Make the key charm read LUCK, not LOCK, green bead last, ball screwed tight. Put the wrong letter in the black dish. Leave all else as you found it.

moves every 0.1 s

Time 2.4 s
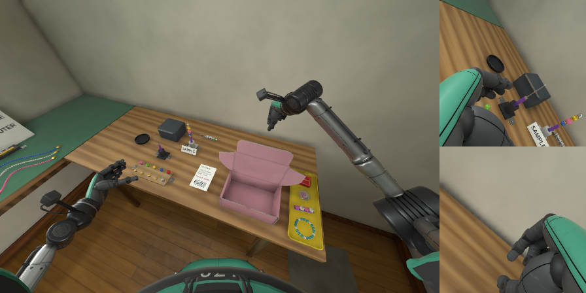C547 R551594367494600504510497599012t515527624i515564625m507543574r490540566l479539559e597575271 L417610325567519572574489434096t515512623i521394624m504394625r487393622l472396602e411586188 E499543

R503513493493471493500t501514497i502489497m500500498r500500498l500500498
R504514492496468500500t500501500i500499500m499500500r500500501l500499500
R506514492497467505500t500506499i500494499m499500499r500500499l500500499
R506515492497467507500t499493502i498508502m500500502r500500501l500500501
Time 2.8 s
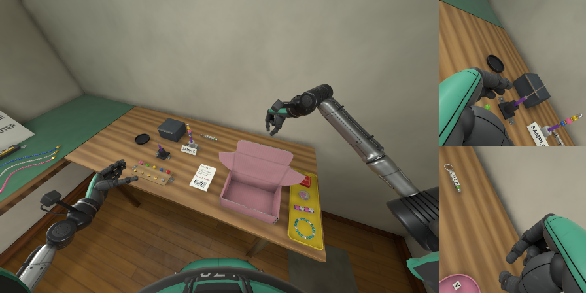C547 R552599364495600494464504593002t515533623i516558624m506543573r490540565l479539559e601572270 L417610325567519572574489434096t515512623i521394624m504394625r487393622l472396602e411586188 E499543

R506515492497467507500
R505516491497467506500
R505516490497468506500
R505517490498469506500i500501500
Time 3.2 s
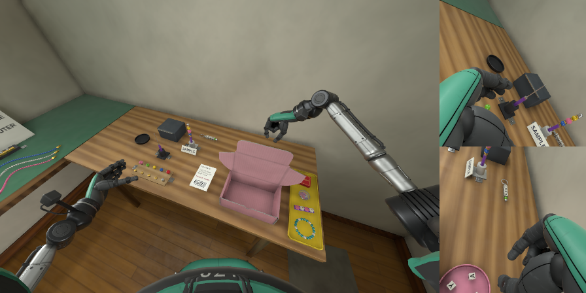C547 R554606361491599486426503567011t515528625i515565625m506543575r490540566l479539559e601572270 L417610325567519572574489434096t515512623i521394624m504394625r487393622l472396602e411586188 E499543

R505517490498473505500
R504515490498479504500
R503510492499487502500
hold
